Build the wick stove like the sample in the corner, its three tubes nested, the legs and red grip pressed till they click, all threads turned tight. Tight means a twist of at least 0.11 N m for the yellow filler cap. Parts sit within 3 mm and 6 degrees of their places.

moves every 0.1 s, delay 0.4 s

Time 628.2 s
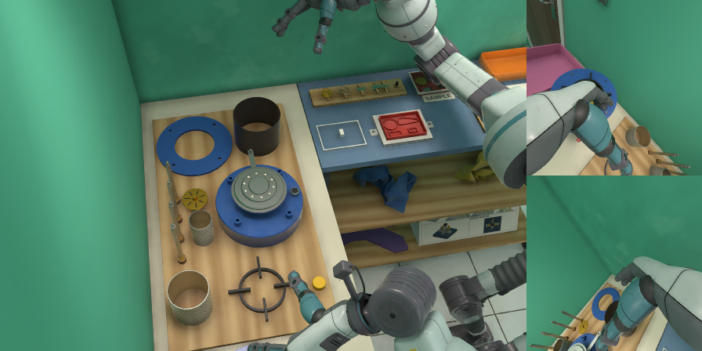C554 R521722520445557439436518574119t521486652i530630654m506630655e630780563 L504731343449560561546459579119t521513652i530370654m506370654e605752259

hold
B499502497
B497508490
B494516481
B491524472
B488530465
B487533462
B488532462
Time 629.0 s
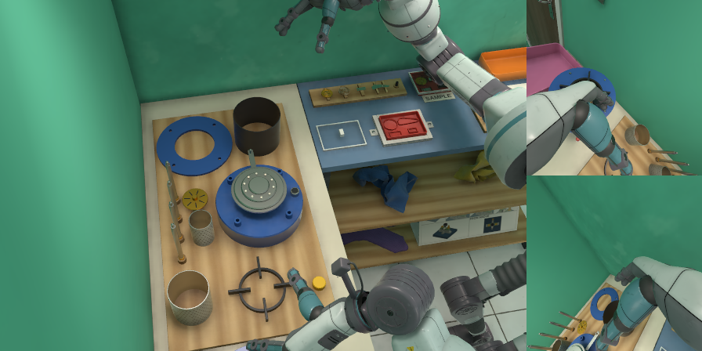C554 R528723523443557441438518577119t521486652i530630654m506630655e636780562 L504731346452561563549459577119t521513652i530370654m506370654e603752259

B489530464
B490525469
B492519477
B496511487
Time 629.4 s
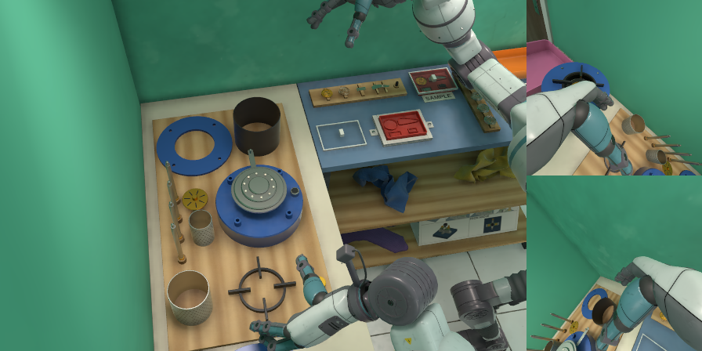C554 R551722527437557448447518583119t521486652i530630654m506630655e661781555 L507730355459560568558459571119t521513652i530370654m506370654e595751257

hold
hold
hold
hold
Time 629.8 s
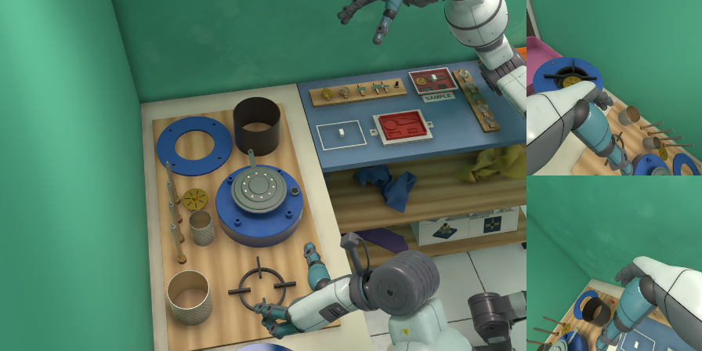C554 R563722529433557452452518586119t521486652i530630654m506630655e677781549 L509730359463560571562459567119t521513652i530370654m506370654e590751257

hold
hold
hold
hold
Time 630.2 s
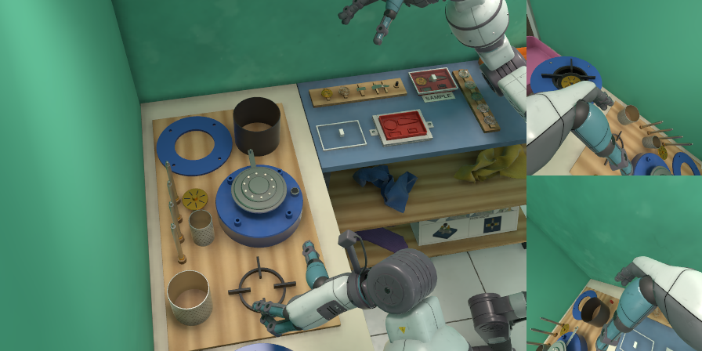C554 R561722530434557451452518586119t521486652i530630654m506630655e677781549 L508731360463560570561459568119t521513652i530370654m506370654e590752257

hold
hold
hold
R500497500 L500497500e498504504
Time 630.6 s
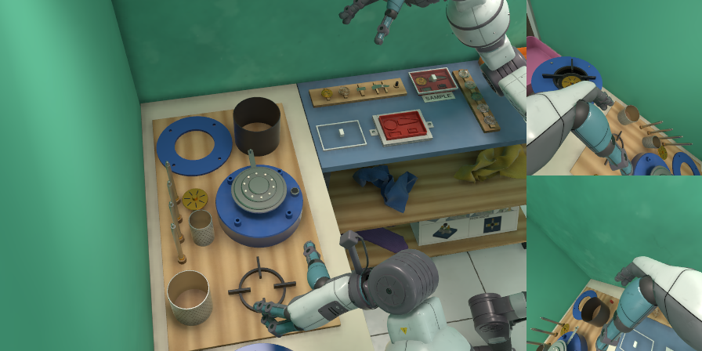C554 R562722530434557451452518586119t521486652i530630654m506630655e677781549 L508730360463560570562459567119t521513652i530370654m506370654e590752257

R500491500e494496499 L500491500e496507510
R501485500e492492498 L501484500e495505514
R501479500e492486498 L501478500e495500516
R501474500e492481499 L501474501500500501500e495495517
R500473500500500500500e493478500 L500473500e496491515
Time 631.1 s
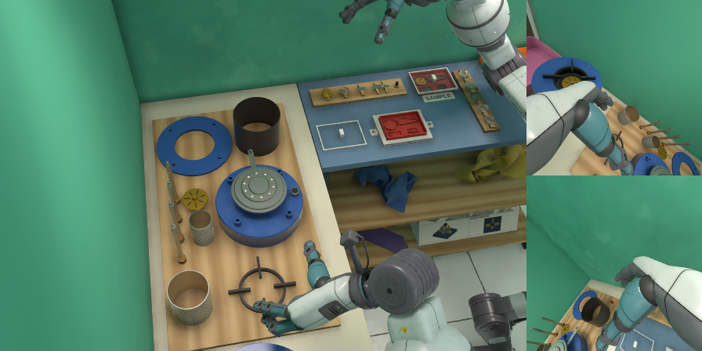C554 R562720530434557451452518586119t521486652i530630654m506630655e676780549 L509729360463560571562459567119t521513652i530370654m506370654e589753259

R500475500e495479500 L499475500e497489513
R499478500e497481499 L499477500e498488512
R500477500e497480499 L500477501e498487511
R500478500e497481499 L500477500e499486510
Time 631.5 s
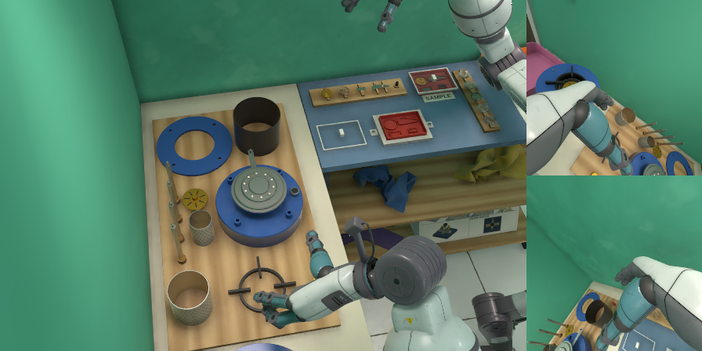C554 R562708530434557451452518586119t521486652i530630654m506630655e672772549 L509716360462560571562460567119t521514652i530370654m506370654e587751266

R500477500e496480499 L500477500e499486511
R500478500500500501500e497481499 L500478500e500486510
R500478500e497481499 L500479501e499487510
R500481500e496483499 L500481500e500488510
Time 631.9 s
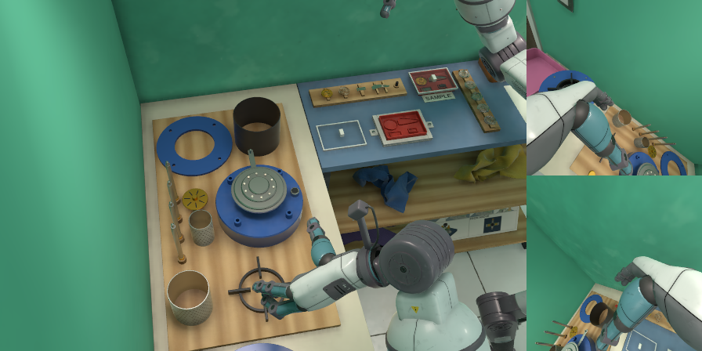C554 R562700530434557451452518586119t521486652i530630654m506630655e671763549 L509708360462560571562460567119t521514652i530370654m506370654e587745271

R500481500e496483498 L500481500e500489510
R499481499e495482498 L500481500e500489513
R499482499500500499500e495483497 L499483500e500492515
R499488500e496488495 L499489500e503495514
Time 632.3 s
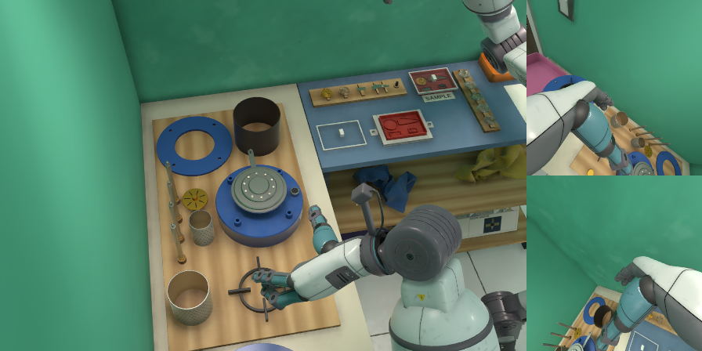C554 R562690530433556451452517586119t521486652i530630654m506630655e669755548 L509698360462560571562460567119t521514652i530370654m506370654e586740275

R499495500e497495495 L499497501500500499500e502503514
R499500500e497500497 L499502500e499506511
hold
hold
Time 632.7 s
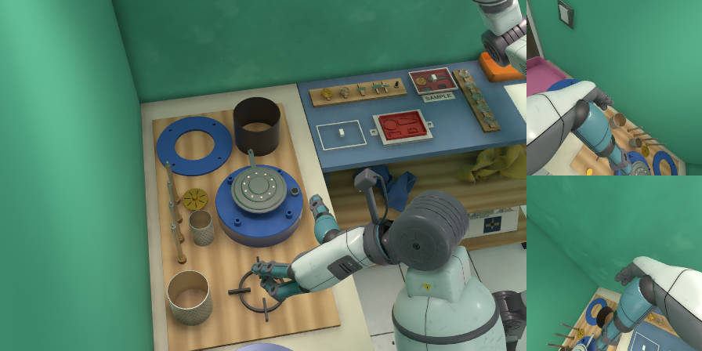C554 R562683530434557451452518586119t521486652i530630654m506630655e667748547 L509691360463560571562459567119t521514652i530370654m506370654e587736280

hold
L501498500
Li499500500m500502500
Li497500500m500524498
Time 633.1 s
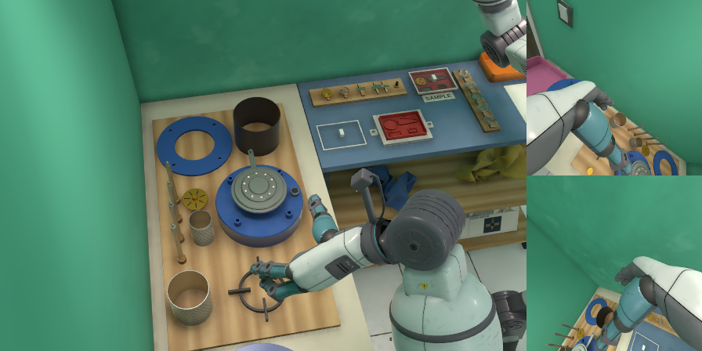C554 R562684530434557451452518586119t521486652i530630654m506630655e667749546 L508692360463560571562459567119t521514652i530370654m506370654e587738283

Li494500500m500554482
Li493500499m502567454
Lm503550448
Lm502522462
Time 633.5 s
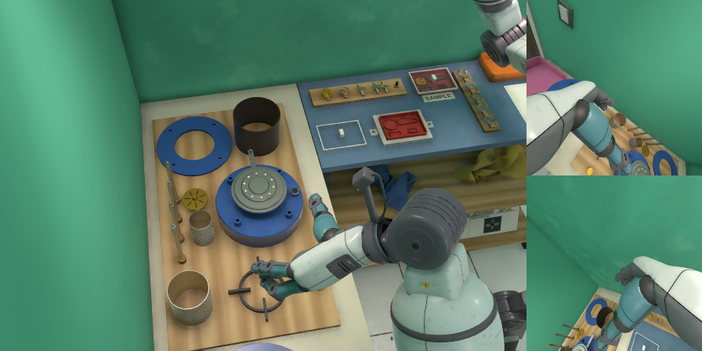C554 R562683530434557451452518586119t521486652i530630654m506630655e667749546 L509692360463560571562459567119t521514652i529370654m506376654e587738283

hold
Lm500502492
Li499501500m500501494
R495503499501499500500 L501504501499501500500t500497501i499504500e502498495
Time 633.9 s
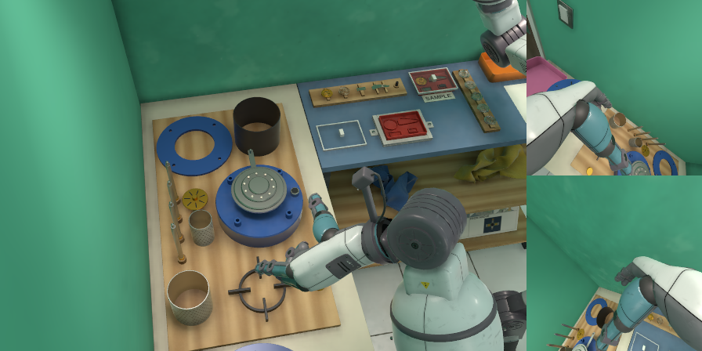C554 R562683530434557451452518586119t521486652i530630654m506630655e667749546 L509692360463560571562459567084t521514652i522374654m508445600e587738283

R488508497501497500500 L502510503497504501500t500493501i500507500e506495484
R476516495502495500500 L504520507494508502500t500490501i500507499e511491474
R465523493502493501500 L506530510491512502500t500489501i500507499e515493470
R458528491503491502500 L507536512490515502500t500490500i500507499e514502478
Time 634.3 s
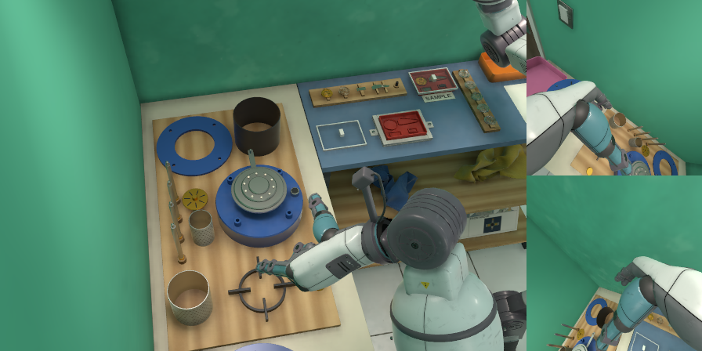C554 R560684529434557451451517586119t521486652i530630654m506630655e667749546 L509693360464561570562460567079t522513652i521381656m508446593e587738282

R455531491503491502500 L507539513490516502500t500489500i500508500e512511487
R454531491503491502500 L507540514489516503500t500489500i500510500e510514493
R455529491503491502500 L508537514489515503500t500489500i500511500e510512493
R456530491503491502500 L508539514489515502500t500489500i500511500e509511494
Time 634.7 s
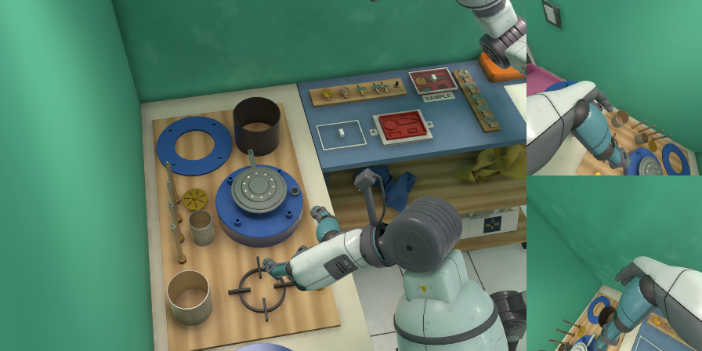C554 R548692526439558446443514581119t521486652i530630654m506630655e666750545 L511704364472568568573469561063t522501653i521388655m508446593e592736272

R455530491503491502500 L508538514489516503500t500490500i500505500
R454530490503491502500 L508539514489516503500t500490500i500505500
R454530490503491502500 L508538514490515502500t500497500i500506500m500500499
R455530490503491503500 L507538514490515502500t501481497i503523496m501500497e506515502
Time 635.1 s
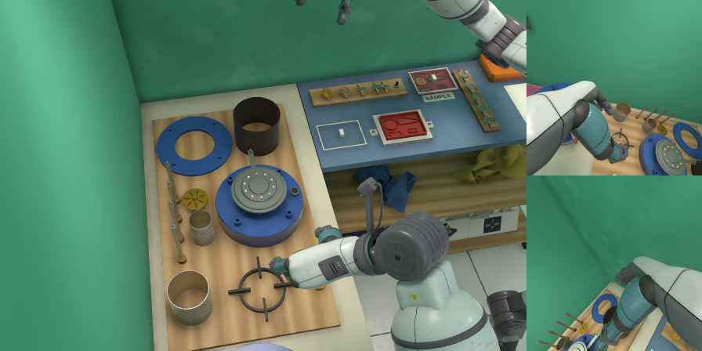C554 R527707522447560440431509571119t521486652i530630654m506630655e662749545 L515723370485579559588483545041t522486653i522402655m508446593e596741269

R455530490503490503500 L508538514489515503500t500501500i500501500m500499500e505516503
R455530490503491502500 L508538514489515503500t500498500i500499500e504512502
R455528490503491502500 L508538514489515502500t499507501i498489502e504508501
R462524491503493502500 L508538514490515502500m500500501e503506502
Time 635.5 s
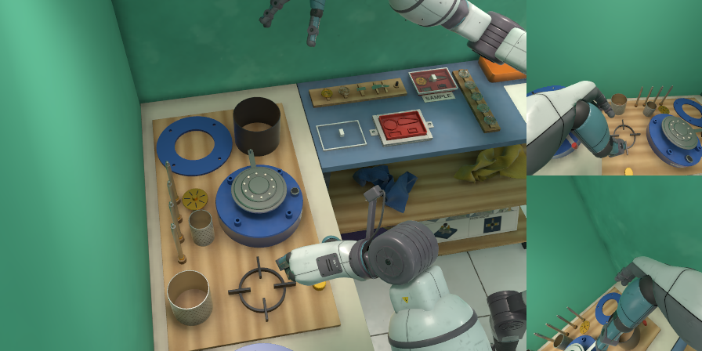C554 R510718519454562437422505562119t521486652i530630654m506630655e654746545 L519738375493587550596491528028t522477653i522411654m508446592e599746269

R472518493502495502500 L508538514490515503500
R485510496 L509539514489515503500
R495502499501499501500 L510537515489515503500
R500500501 L510538515490515503500
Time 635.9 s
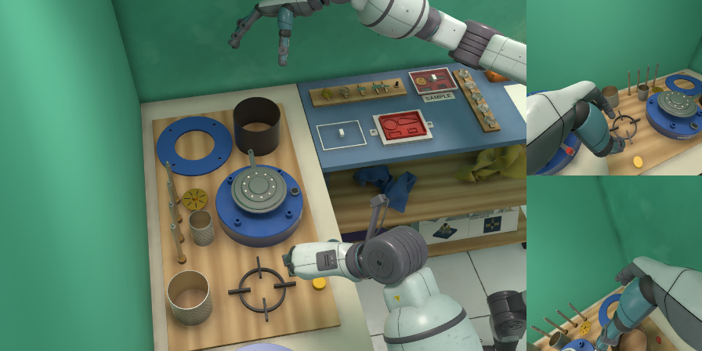C554 R492730515461564433414501551119t521486652i530630654m506630655e639749538 L522755381499594535600498507030t521477653i522408655m508445593e600750270

L510539515490516502500e499505505
L509539515489515502500e497503507
L508537514489514503500e497503508
L508532513491513502500
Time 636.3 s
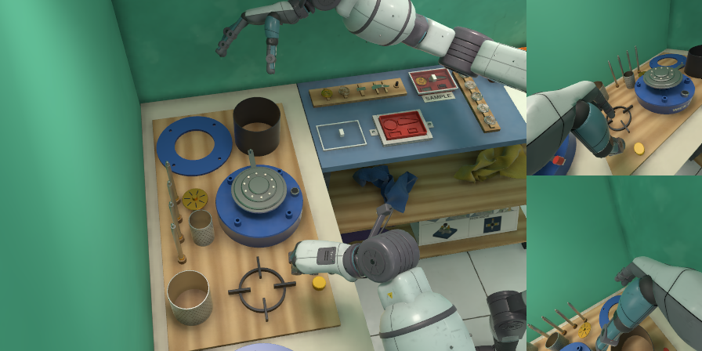C554 R488732514462564433413499549119t521486652i530630654m506630655e636750536 L526771386501598519599502484031t521478653i522407655m508445593e601754272

L506523509494509501500
L503512505497505501500
L501505501
L500501500
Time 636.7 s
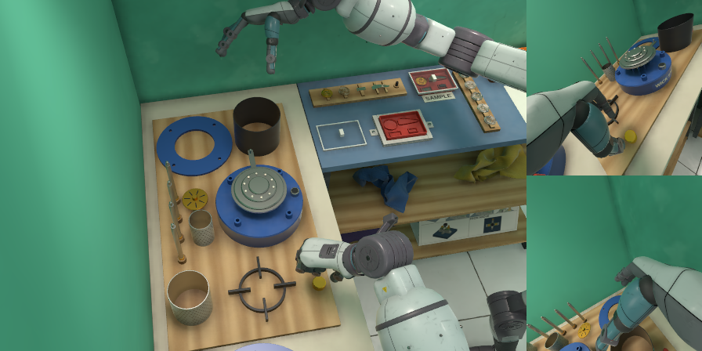C554 R488733514462564433413499549119t521486652i530630654m506630655e636750536 L530789392500600502592500462031t521478653i522407655m508445593e599755275

L500500500500500500500
Lt500498500i500502500
L500504500t500495500i500505500
L499511500t500494500i501506500
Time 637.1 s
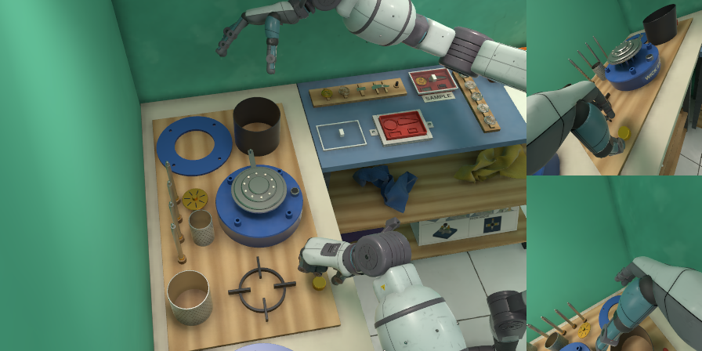C554 R488733514462564433413499549119t521486652i530630654m506630655e636750536 L531791392500600501591500459031t521478653i522407655m508445593e599756276

L499517500t500495500i501506500
L499518500t500496500i501506500
L499518500t500496500i501506500
L500516500t500496500i500506500
L500511500t500496500i500506500
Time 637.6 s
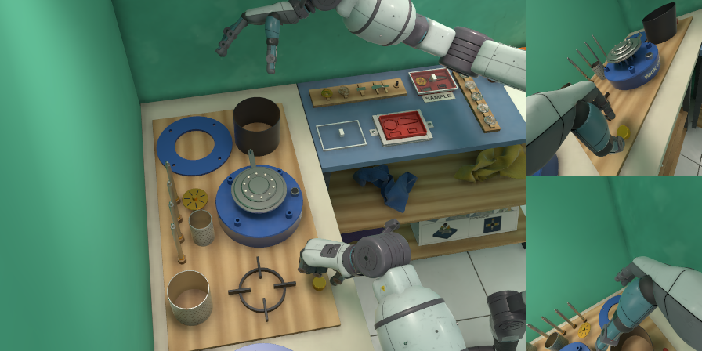C554 R488733514462564433413499549119t521486652i530630654m506630655e636750536 L531794393500600500591500459024t521473653i522412655m508446593e600758277

L500507500t500496500i500506500e501500499
L500505500t500497499i501504499
Lt500493498i501507497m500500497
Lt501488497i502511496m500501496
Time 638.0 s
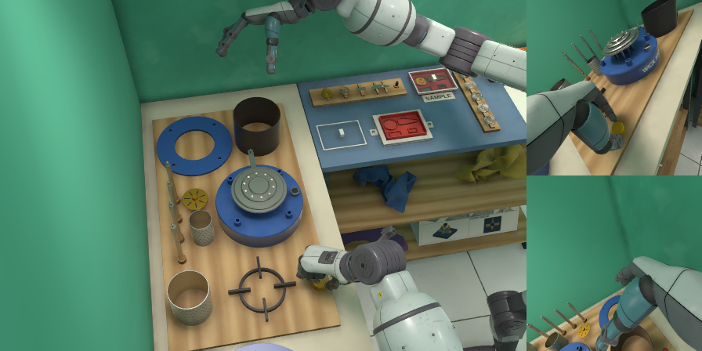C554 R488733514462564433413499549119t521486652i530630654m506630655e636750536 L530801393500600500591500459016t522469653i523419655m508446593e602761277

hold
Lm500500496
Lm500500496
Lm500500496
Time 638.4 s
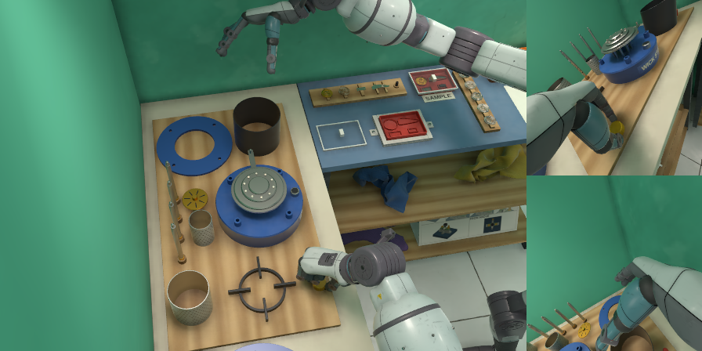C554 R488733514462564433413499549119t521486652i530630654m506630655e636750536 L530802393500600500591501459015t521468653i523420654m508446591e602760277

Lm500500496
hold
L501497501500501500500m500500496
L502491503500502500500
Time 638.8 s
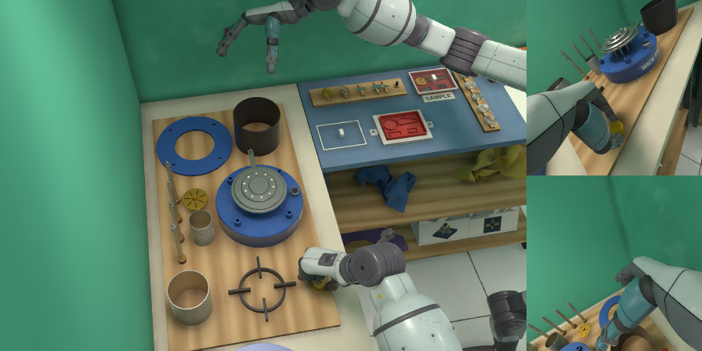C554 R488733514462564433413499549119t521486652i530630654m506630655e636750536 L530802393500600500591501459014t521468653i524420654m509446586e602760277

L506482511500506500500m500500497
L511474521500512500500m500499497
R500500500 L514469528500516500500
L516468532500518500500e482482512
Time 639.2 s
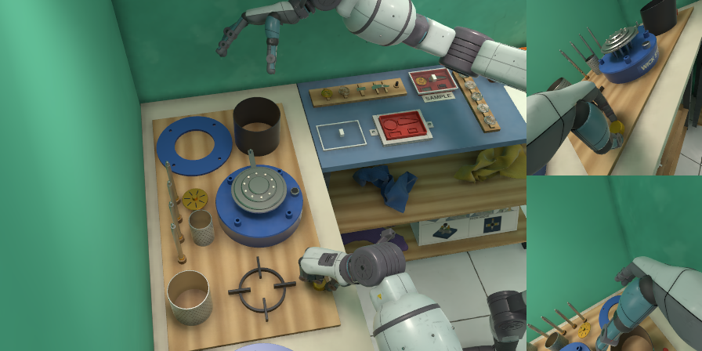C554 R488733514462564433413499549119t521486652i530630654m506630655e636750536 L531801393500600500591500458014t521468653i524420654m509446582e602760277

L517468533500518500500e481481515
L516469533500518499500e481483517
L512474536500519499500e481485522
L505482539501519499500e481487527
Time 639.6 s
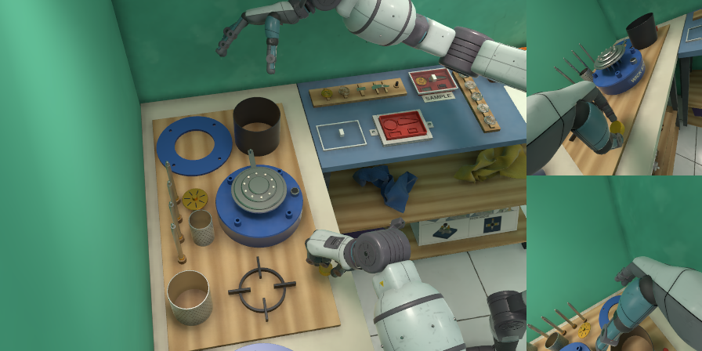C554 R488733514462564433413499549119t521486652i530630654m506630655e636750536 L536790402499600500582501442015t521468653i524420654m509445579e596754281

L498489542501518499500
L491497544500518499500
L484500543500519500500
L476502538501518500500
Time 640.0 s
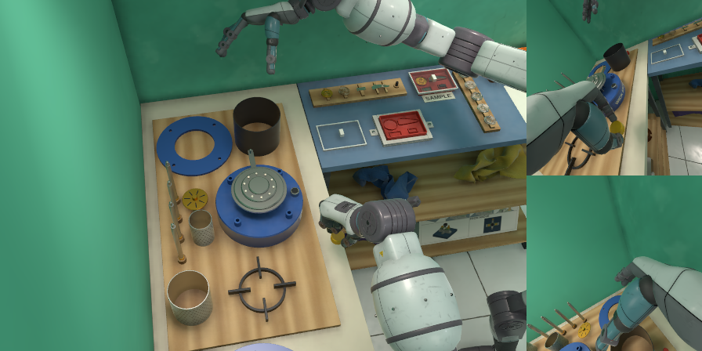C554 R488733514462564433413499549119t521486652i530630654m506630655e636750536 L542778417499600500563500422015t521468653i524420654m509445579e588747290

L468502533501518500500
L463503529501518500500
L463504525501517501500
L466506521501515501500
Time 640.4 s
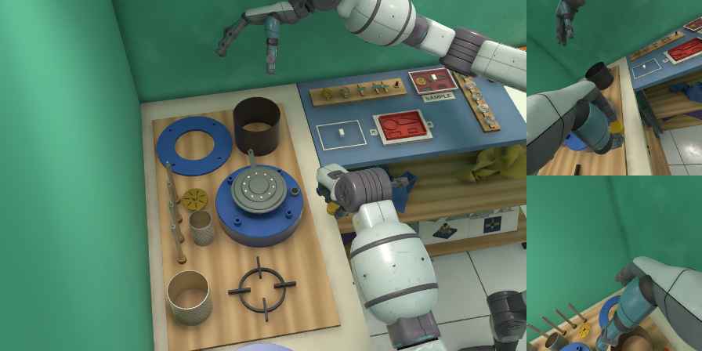C554 R488733514462564433413499549119t521486652i530630654m506630655e636750536 L536777437500600500536500407015t521468653i524420654m509445579e581744308

L476507515500511501500
L488508508500505501500
L496506502500502501500
L499503499
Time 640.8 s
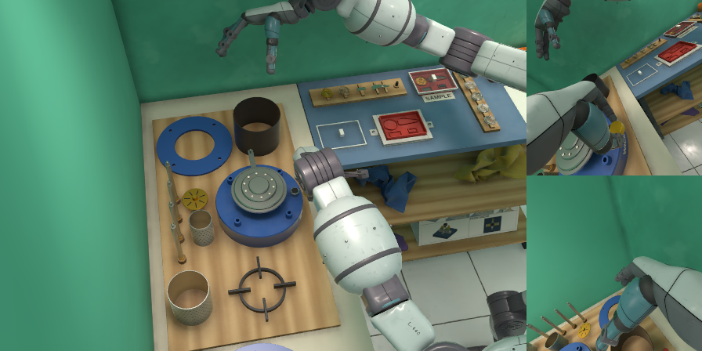C554 R488733514462564433413499549119t521486652i530630654m506630655e636750536 L522778447501600500514500401015t521468653i524420654m509445579e577740327

hold
Lt502488498i501510498m500499500
L500501500
L500501500
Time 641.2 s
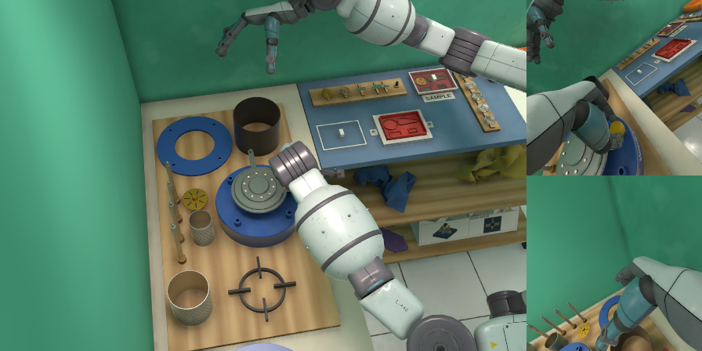C554 R488733514462564433413499549119t521486652i530630654m506630655e636750536 L517781450501600500506500400015t521468653i524420654m509445579e577740332

L500502500
L499503500
L499504500
L500504500
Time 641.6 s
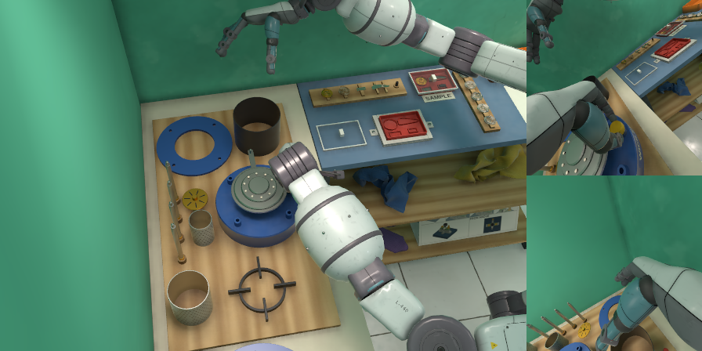C554 R488733514462564433413499549119t521486652i530630654m506630655e636750536 L517781450500600500506500400015t522467653i523419655m509444579e577740332

L500504500
L500504499e500499498
L500504499
L500504500
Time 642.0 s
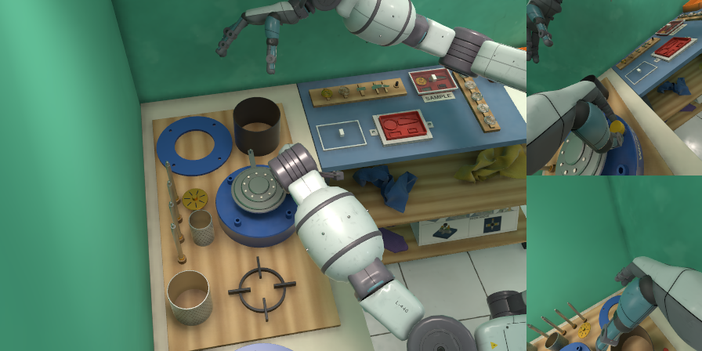C554 R488733514462564433413499549119t521486652i530630654m506630655e636750536 L517783450500600500506500400015t522467653i523419655m509444579e577741332

L500505500
L500505500
L500506500
L500500500
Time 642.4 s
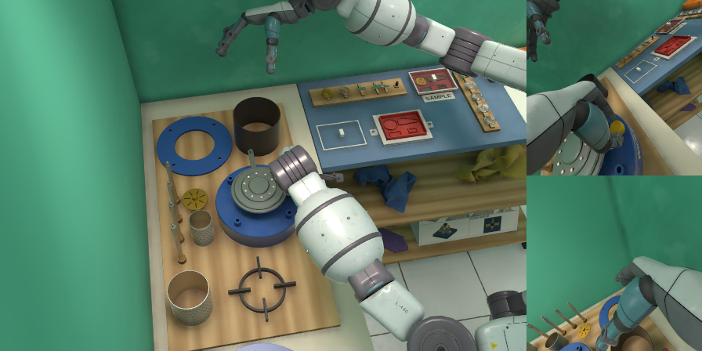C554 R488733514462564433413499549119t521486652i530630654m506630655e636750536 L517785450500600500506500400015t522467653i523419655m509444579e577741331

hold
hold
hold
hold
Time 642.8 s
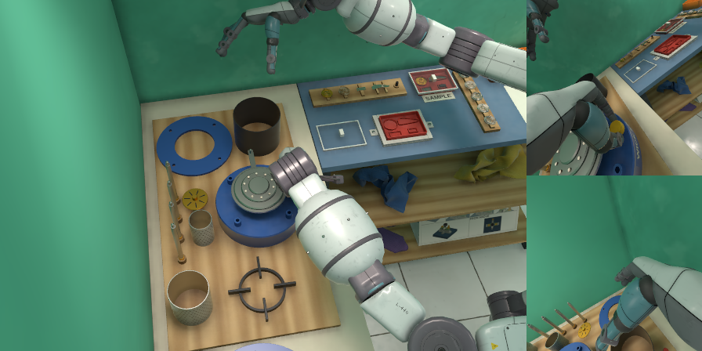C554 R489732514462564433413499549119t521486652i530630654m506630655e636750536 L517785450500600501506501400015t522467653i523419655m509444579e577742331

hold
Lt501490498i501509498m500500501
Lt500502500i500498500m500500502
Lt500505500i500495500m500500503
Lm500500504
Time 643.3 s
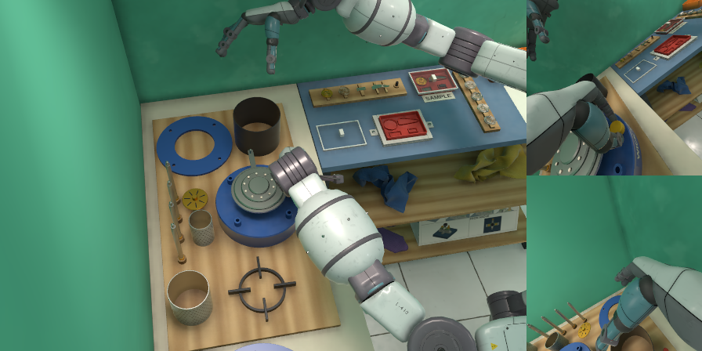C554 R488733514462564433413499549119t521486652i530630654m506630655e636750536 L517785450500600500506500400015t522468653i523419655m509444579e577742331

hold
Lm500500503
hold
Lt500496500i500504500m500500502
Lt501489499i501511499
Lt501484497i502516497
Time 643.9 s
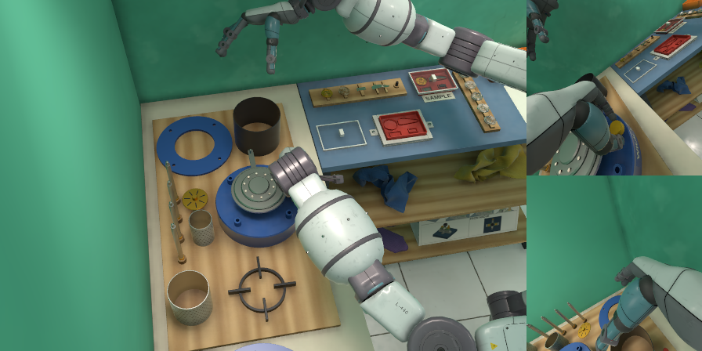C554 R488733514462564433413499549119t521486652i530630654m506630655e636750536 L517785450500600500506500400022t522472653i523415655m509444584e577742331

Lt498485497i502516496m500500501
Lt497486497i503515496
Lt496485497i504515496m500500501
L499500500t496484497i505515496
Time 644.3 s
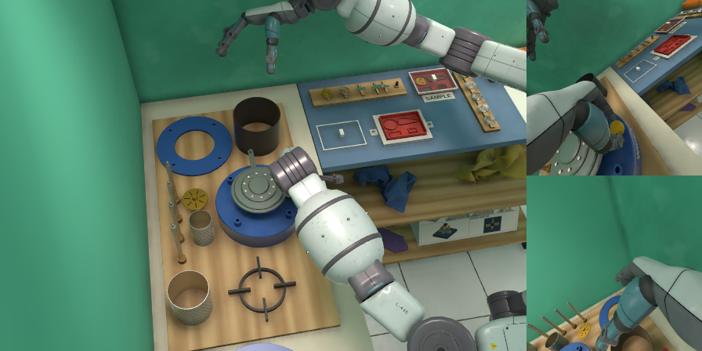C554 R488733514462564433413499549119t521486652i530630654m506630655e636750536 L517785450500600500506500400015t522467653i523419655m509444585e577742331

Lt496483497i506515496m500500501
Lt497482497i506516496
Lt497481498i504517496
Lt499481498i502517496
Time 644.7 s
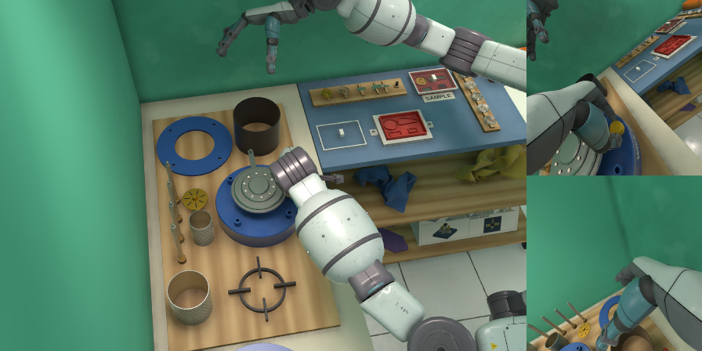C554 R488733514462564433413499549119t521486652i530630654m506630655e636750536 L517785450500600500506500400013t516466653i528421655m509444586e577742331

Lt501481498i500517496
Lt496496500i504504500
Lt495499500i504500500
Lt495501499i504498499
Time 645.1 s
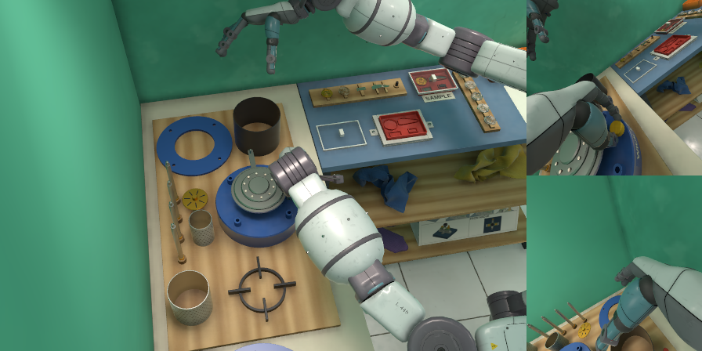C554 R488733514462564433413499549119t521486652i530630654m506630655e636750536 L517785450500600500506500400006t507461654i538425655m509444587e577742331

Lt498503499i500496499
Lt505507499i493492500
Lt513510499i485490500
Lt518509500i483492500
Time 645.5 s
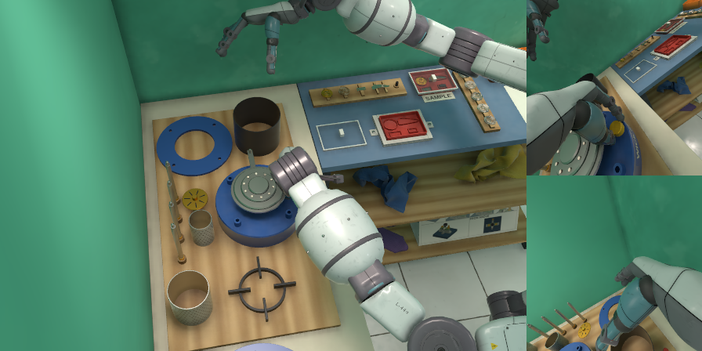C554 R488733514462564433413499549119t521486652i530630654m506630655e636750536 L517785450500600500507500400005t503461654i543426655m509444587e577742331

Lt514503500i488498500
Lt507494499i494506499
Lt503486498i499514498
Lt502484497i501516497
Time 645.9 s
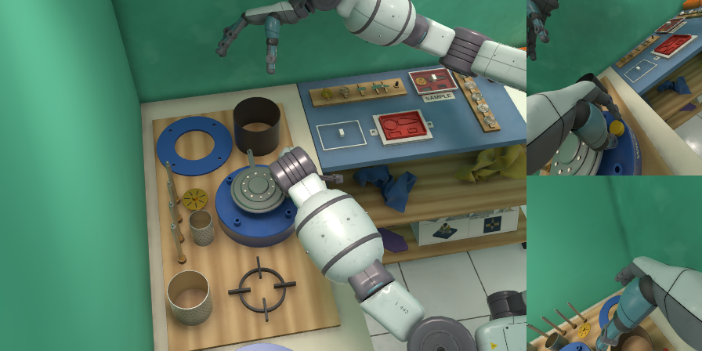C554 R488733514462564433413499549119t521486652i530630654m506630655e636750536 L517785450500600500506500400020t518470653i527416655m509444587e577742332

Lt498486497i502515496
Lt497486497i504515496
Lt496485497i505515496
Lt496484497i506516496
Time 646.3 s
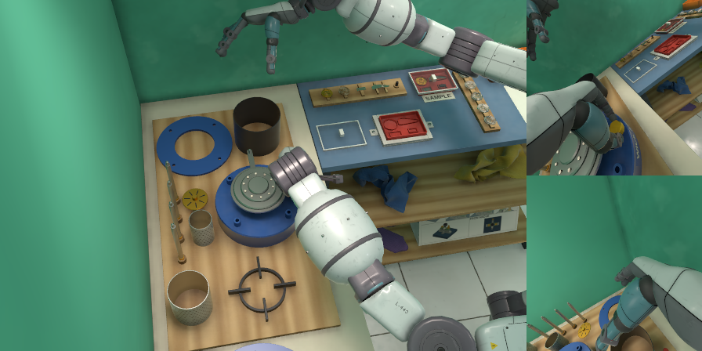C554 R488733514462564433413499549119t521486652i530630654m506630655e636750536 L517785450500600500506500400015t521467653i523419655m509444587e577742332

Lt496483497i506516496
Lt497482497i505517495
Lt498481498i503518496
Lt501482499i501517496
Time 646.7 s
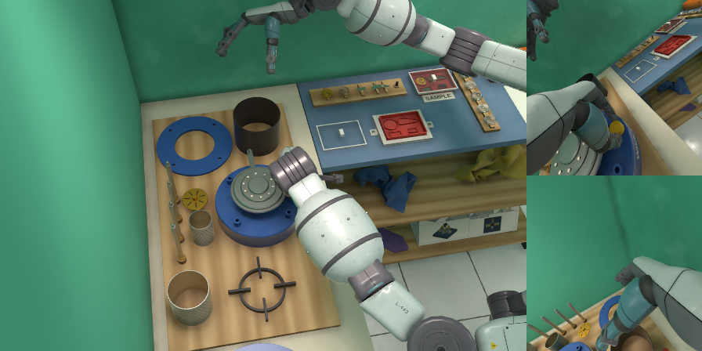C554 R488733514462564433413499549119t521486652i530630654m506630655e636750536 L517785450500600500506500400013t515466653i530420655m509444587e577742332

Lt502483499i498516496
Lt496498500i503501500
Lt495502500i504498500
Lt497503500i503496500
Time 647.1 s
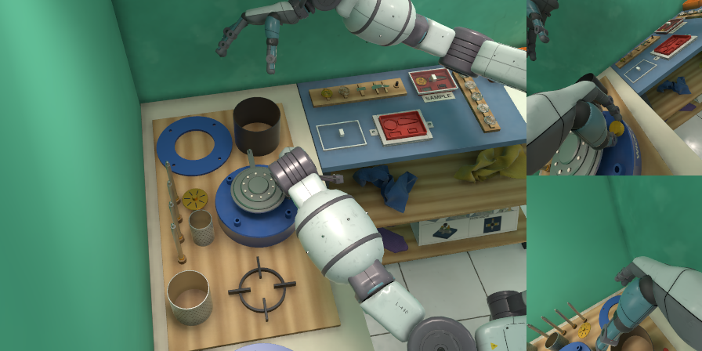C554 R488733514462564433413499549119t521486652i530630654m506630655e636750536 L517785450500600500506500400005t506460653i539426655m509444587e577742331

L499502501t503506499i497493499
Lt511509499i489490500
L499501500500500500500t517510499i483491500
Lt516506499i485495500
